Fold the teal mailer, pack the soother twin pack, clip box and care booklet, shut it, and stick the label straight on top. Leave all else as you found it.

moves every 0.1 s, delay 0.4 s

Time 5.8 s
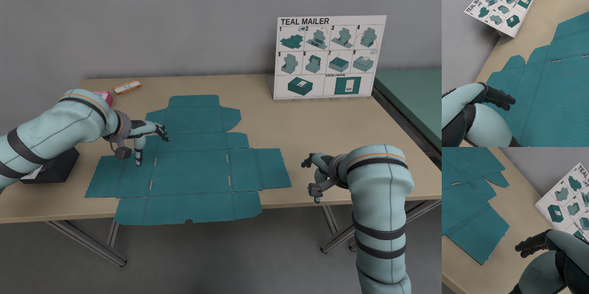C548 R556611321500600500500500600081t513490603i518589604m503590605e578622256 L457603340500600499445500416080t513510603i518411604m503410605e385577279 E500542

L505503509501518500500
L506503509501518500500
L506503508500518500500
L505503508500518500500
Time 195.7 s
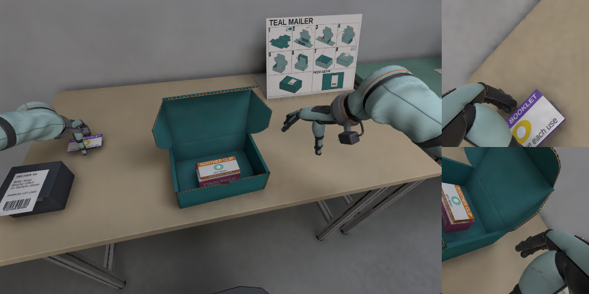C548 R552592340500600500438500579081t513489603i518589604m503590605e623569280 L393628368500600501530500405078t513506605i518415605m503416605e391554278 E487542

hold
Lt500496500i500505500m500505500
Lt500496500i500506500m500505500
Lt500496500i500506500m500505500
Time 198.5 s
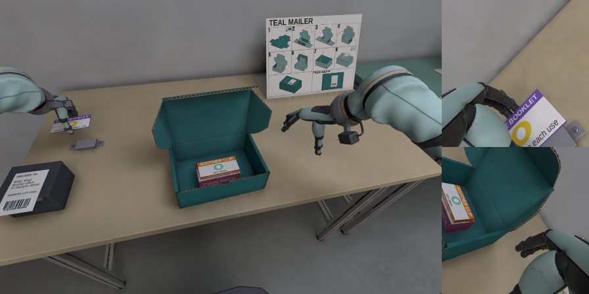C548 R552592341500600500438500579081t513489603i518589604m503590605e623569281 L393607368500600501530501405052t513496604i518431605m504430605e388543274 E487542

L500498497
hold
hold
B499497501
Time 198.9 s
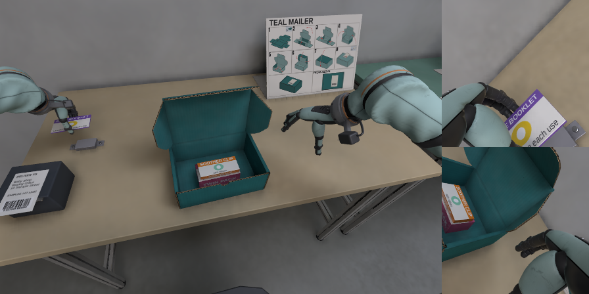C548 R552592340500600500438500579081t513489603i518589604m503590605e624569280 L393607368500600501530500405052t513496604i518431605m504430605e388543274 E487542

B497486503
B494471506
B491458508
L509494499 B490451508
B490452508
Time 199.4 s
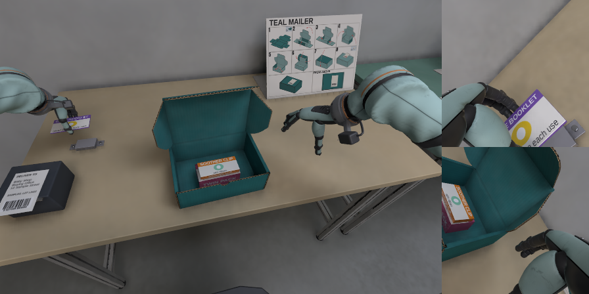C548 R552592340500600500438500579081t513489603i518589604m503590605e624569280 L393607368501600501530500405052t513496604i518431605m504430605e388543274 E487542

B492460508
B494472506
hold
hold
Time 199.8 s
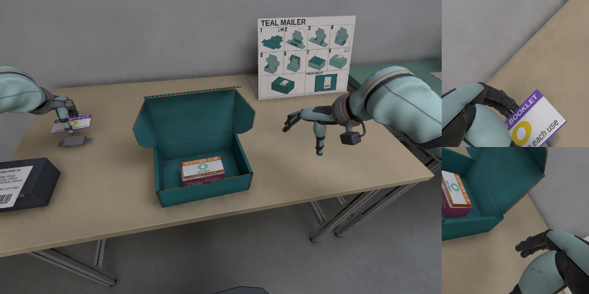C548 R553592340500600500438500579081t513489603i518589604m503590605e625570280 L394607368500600501530501405052t513496604i518431605m504430605e389543274 E487542

L495500498500500500500
hold
hold
hold
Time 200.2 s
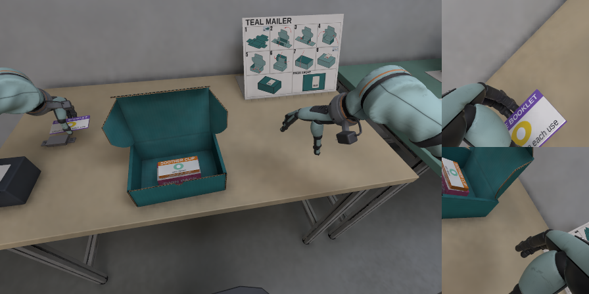C548 R550592340499600500438500579081t513489603i518589604m503590605e620569281 L391607367500600500530501405052t513496604i518431605m504430605e385543274 E487542

hold
hold
hold
hold
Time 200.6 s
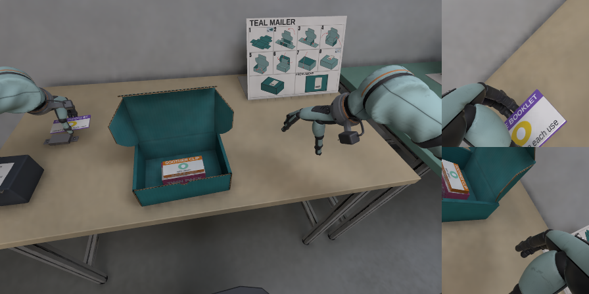C548 R552592340500600500438500579081t513489603i518589604m503590605e624569280 L393607367500600500530500405052t513496604i518431605m504430605e389543274 E487542

L506497477
L512495456500501500500
L512493448
L512494448
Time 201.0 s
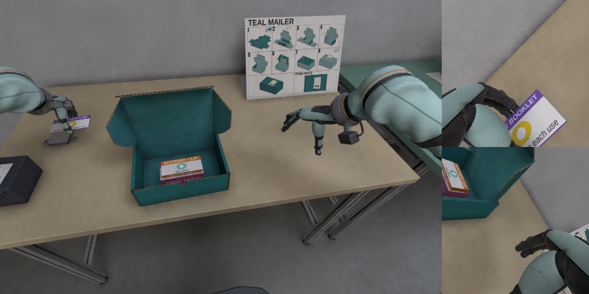C548 R552592341500600500438500579081t513489603i518589604m503590605e624569280 L393607367500600500530500405052t513496604i518431605m504430605e388543274 E487542

L512495449499501499500
L513496450
L517496451499501500500
L522496454499501500500e493492477
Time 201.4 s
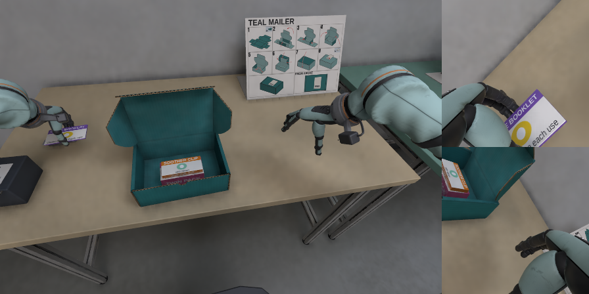C548 R552592340500600500438500579081t513489603i518589604m503590605e623569280 L397606353499600501529501404052t513496604i518431605m504430605e380538263 E487542

L530496460t501494500i499504500e498493489
L539497468499501499500e502496502
L545498475
L547499480499501500500
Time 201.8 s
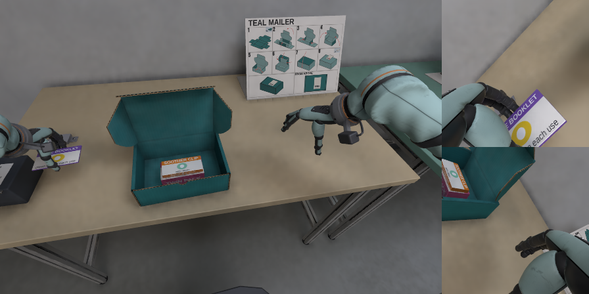C548 R552592341500600500438500579081t513489603i518589604m503590605e624570281 L403604331499600501528501404052t513496604i518431605m504430605e373534248 E487542

L549499488499501500500
L550499496
L550499502499501499500e527499545
L549499508499502499500e534498545
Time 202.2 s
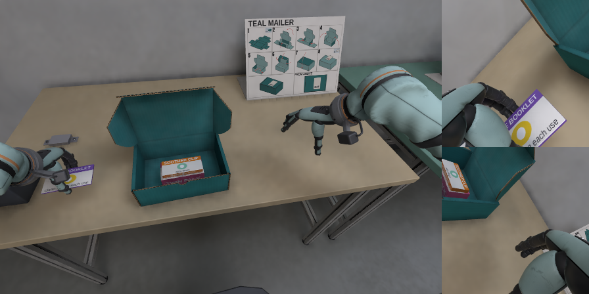C548 R552592341500600500438500579081t513489603i518589604m503590605e623570281 L419604318500600501527501404052t513496604i517431606m504430605e373532248 E487542

L546498516
L544498523501501500500
L543498526501501500500
L542498527
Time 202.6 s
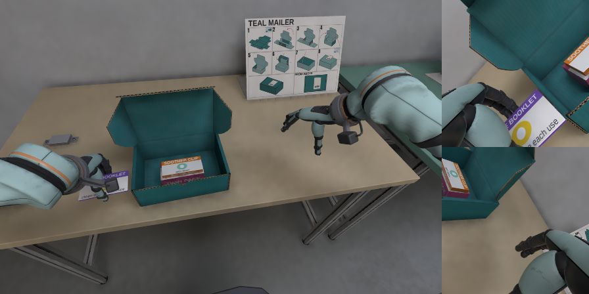C548 R552592341500600500438500579081t513489603i518589604m503590605e623570281 L441604315500600500526500403052t513496604i517431606m504431605e382533265 E487542

L542498526500501499500
L539498524
L523498515501501499500
hold
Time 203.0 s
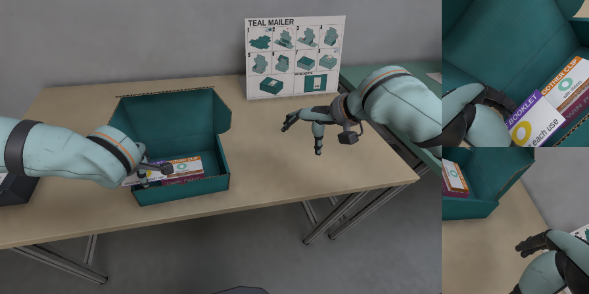C548 R552592341500600500438500579081t513489603i518589604m503590605e623570281 L461604325499600500524500403052t513496604i517431606m504431605e399533282 E487542

L499498499t499494500
hold
L499501500
L499509503
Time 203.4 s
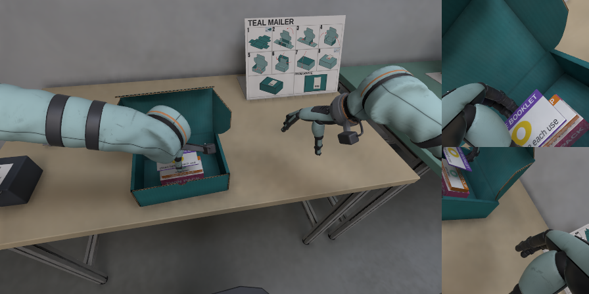C548 R552592341500600500438500579081t513489603i518589604m503590605e623569280 L476604334500600499523499403052t513496604i517431606m504431605e413535291 E487542

L499517506
L498521508501501500500
L497521507
L498516504
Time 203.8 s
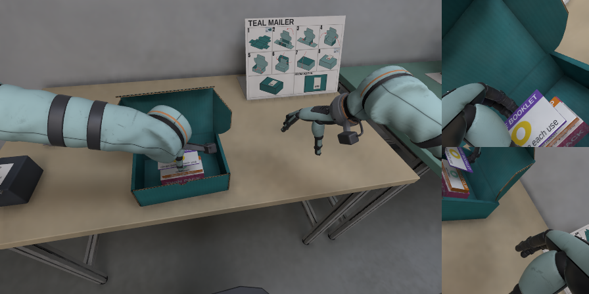C548 R552592341500600500438500579081t513489603i518589604m503590605e623570281 L477604335500600500523500403052t513495604i517431606m504430605e414535291 E487542

L499510500
L499505498
hold
hold
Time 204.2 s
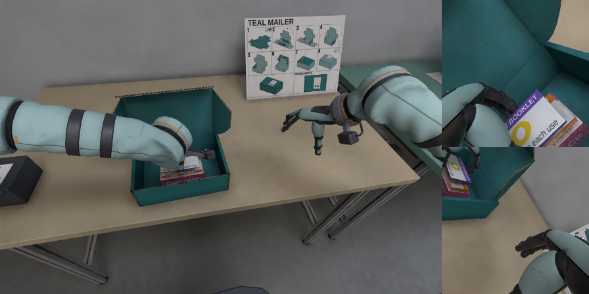C548 R552592341500600500438500579081t513489603i518589604m503590605e623570280 L476613338500600500522500402052t512495604i517431606m504430605e414542292 E487542

hold
hold
hold
L499498500
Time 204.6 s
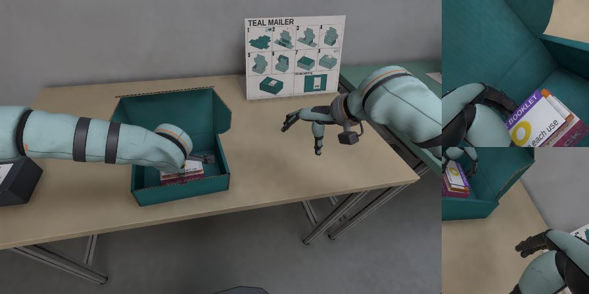C548 R552592341500600500438500579081t513489603i518589604m503590605e623570280 L476616339500600500522500402052t512495604i517431606m504430605e415545292 E487542

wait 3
Lt500497500i500502500m500501500
Lt501500500i500501500m500501500
Lt500501500i500499500m500499500
Lt500501500i500498500m500498500
Lt500502500i500497500m500497500
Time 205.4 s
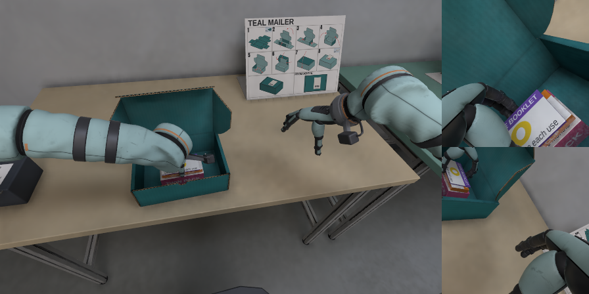C548 R552592341500600500438500579081t513489603i518589604m503590605e623570280 L476616339500600500522500402052t512496604i517431606m504430605e415545292 E487542

Lt500503500i500497500m500497500
Lt500507500i500490500m500491500
Lt500504500
L500499499
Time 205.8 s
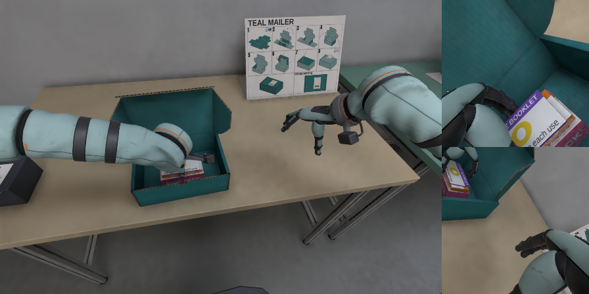C548 R552592341500600500438500579081t513489603i518589604m503590605e623570280 L476616339500600500522500402055t513497604i517430606m504429605e415545292 E487542

Lt500499500
L499493499m500499500
L499484498
L500471494
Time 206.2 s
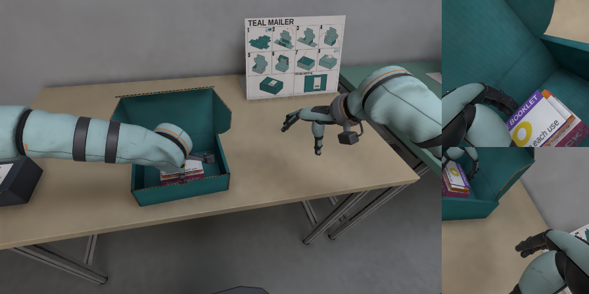C548 R552592341500600500438500579081t513489603i518589604m503590605e623570281 L476616339500600500522500402070t513503604i517420606m503421605e415545292 E487542

L502458487
L503462487
L501481492
hold
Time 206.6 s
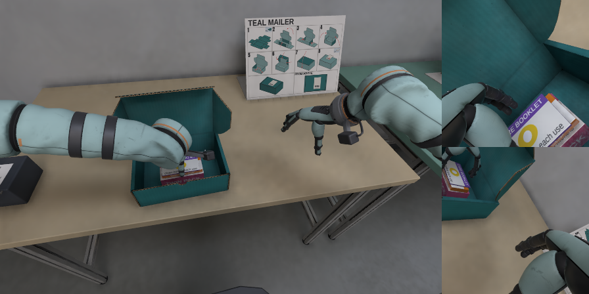C548 R552592341500600500438500579081t513489603i518589604m503590605e623570280 L476612338500600500522500402070t513502604i517419606m503420605e414543292 E487542

hold
hold
hold
L500498498 E502500
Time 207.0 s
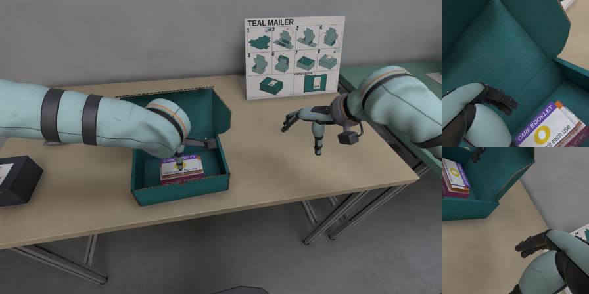C548 R552592341500600500438500579081t513489603i518589604m503590605e623570281 L477600335500600501522501402070t513502604i517419606m503420605e413533291 E487542

E516498
E538494
E553491
E548492
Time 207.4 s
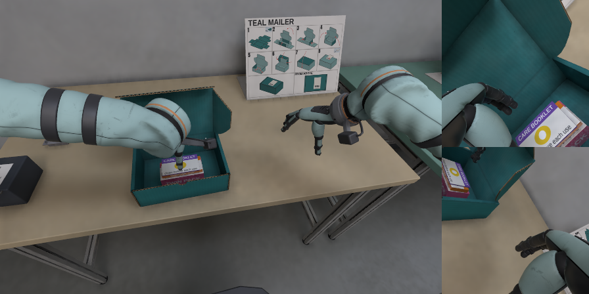C548 R552592341500600500438500579081t513489603i518589604m503590605e623570280 L477600335500600500522500402070t513502604i517419606m503420605e413533290 E487542

hold
hold
hold
hold
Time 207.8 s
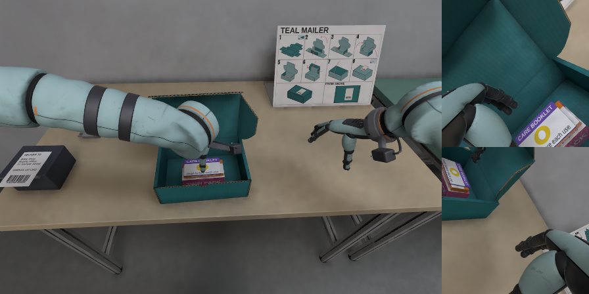C547 R568593331500600500451500587081t513489603i518589604m503590605e629570261 L493601337500600500507500400070t513502604i517419606m503420605e423534303 E496541

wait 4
Le496517502
Le493530503
Le493533502
Le496524501
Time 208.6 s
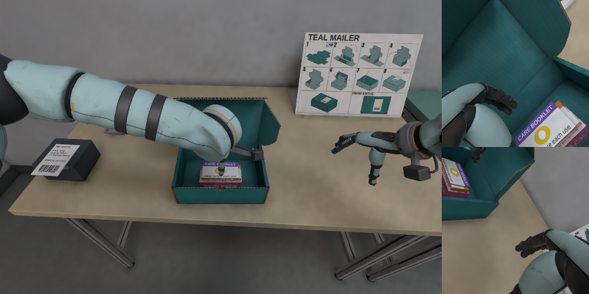C546 R575593326500600500457500591081t513489603i518589604m503590605e631570251 L501601337500600500500500400070t513502604i517419606m503420605e429534308 E500540

hold
hold
hold
R487494512500496504500 L482489489500504498500t500505500i500496500m500495500
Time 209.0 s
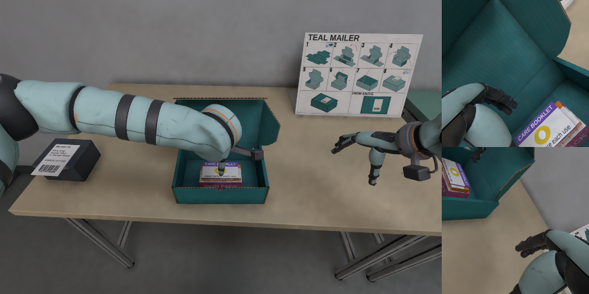C546 R575593326500600500457500591081t513489603i518589604m503590605e631570251 L501601337500600500500500400070t513502604i517419606m503420605e426544309 E500540

R475489526500493508500 L464480480501509496500t500509499i500492499m500491500
R469486532500492509500 L456477477501511495500
R468486532501491509500e477515539 L456477477501511495500
R470487531501491509500e475515538 L457477480501511495500
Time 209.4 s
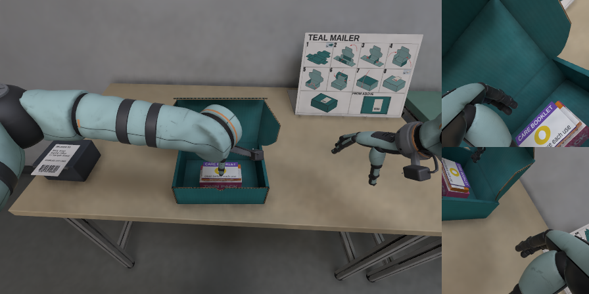C546 R575593326500600500457500591081t513489603i518589604m503590605e631570251 L501601337500600500500500400070t513502604i517419606m503420605e426546309 E500540

R472488531501492509500 L457476485500511495500
R472488531501492510500 L455477493500512495500
R471487531501491510500 L453479498501512495500
R470487531501492509500 L450485495501511495500
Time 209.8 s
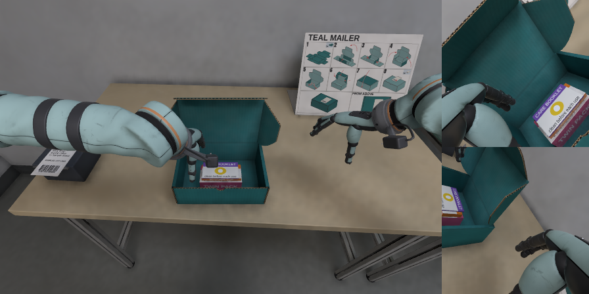C546 R563588339487599499447494585081t513489603i518589604m503590605e624575267 L484592328508600502485503401080t512510603i517411604m503411605e403543299 E500540

R472488529501493508500 L451490494500511495500
R483492517501495506500 L458494508501511494500
R494497505 L468497527502511494500
L488499540501511495500
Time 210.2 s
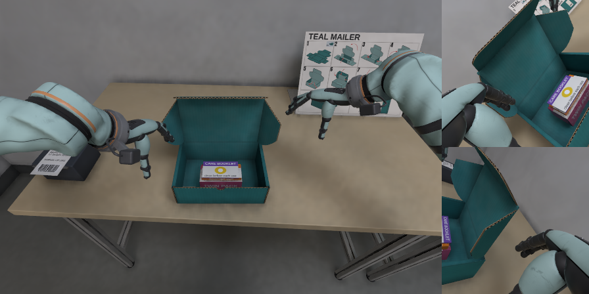C546 R551583353473596496438486577081t513489603i518589604m503590605e612577282 L465582325515599501468506405080t512511603i517411604m503411605e380539277 E500540

R502499500 L507499546501511495500
L518499547502511496500
L522499546502511496500
L523498544502511495500
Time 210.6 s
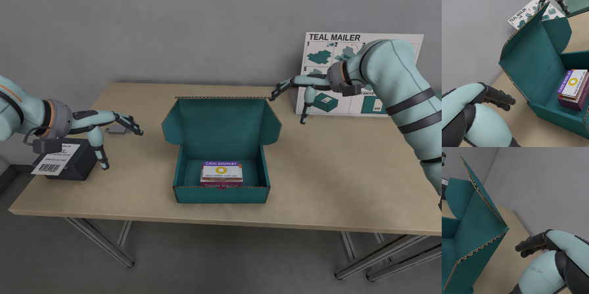C546 R543580361466594494433481572081t513489603i518589604m503590605e604577290 L448580329524597499453511412080t512511603i517411604m503411605e372536259 E500540

L522498540502510495500
L515499524
hold
hold
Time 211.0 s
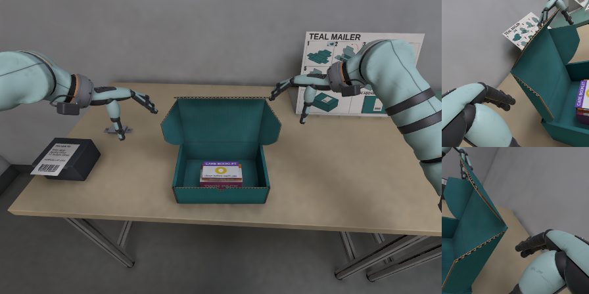C546 R543580361466594494434480572081t513489603i518589604m503590605e604577290 L453580350531595495440516422080t512511603i517411604m503411605e379546276 E500540

L500498498501500500500
hold
hold
hold
